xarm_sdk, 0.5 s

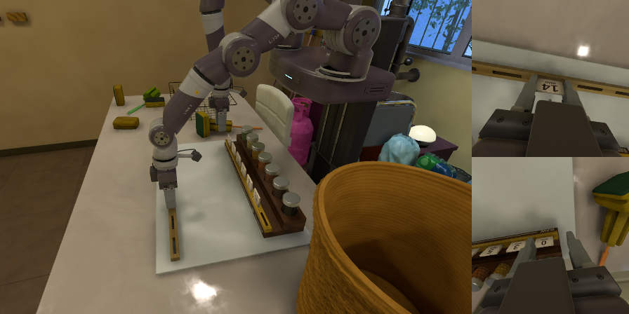R 323 -138 122, 0 1 -100, 0 -100 -1, 59. L 541 180 44, 0 1 -100, 0 -100 -1, 48. Base. Camera 512 809 582, -22 -81 -54, -97 24 3
right.set_servo_cartesian([323.5, -138.4, 122.0, -179.7, -0.1, 0.1])
right.set_gripper_position(529)
left.set_servo_cartesian([541.3, 180.3, 43.6, -179.7, -0.1, 0.0])
left.set_gripper_position(431)
base.move(0.0, 0.0, 0.0)

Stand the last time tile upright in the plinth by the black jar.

right.set_servo_cartesian([323.6, -138.4, 122.0, -179.7, -0.1, 0.1])
left.set_servo_cartesian([523.0, 190.3, 87.6, -179.7, -0.1, 0.0])
left.set_gripper_position(403)
base.move(-0.1, 0.0, 0.0)
